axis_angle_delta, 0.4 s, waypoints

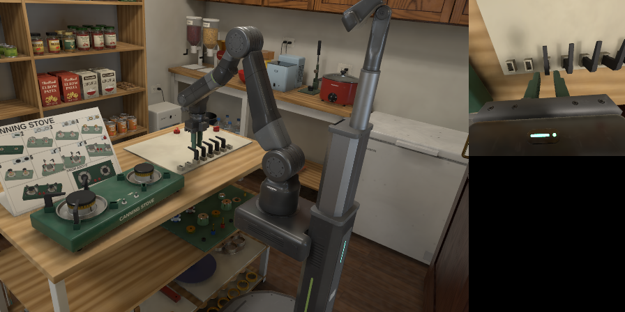R 529 -45 100, 0 0 -100, 2 -100 0, 24. Base. Camera -493 1019 732, 55 -72 -42, -78 -63 7

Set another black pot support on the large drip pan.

position: 0.0 0.0 -4.1; rotation: 0.01 0.07 -1.00 0.5
base: 0.0 0.0 0.0
